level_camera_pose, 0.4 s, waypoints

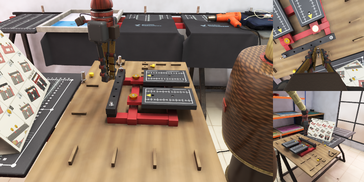R -99 315 660, 0 100 1, -39 1 -92, 15. Camera 461, 0 50 87, 100 1 0
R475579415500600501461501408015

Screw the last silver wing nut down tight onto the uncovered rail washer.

R479580397500600500485500401010
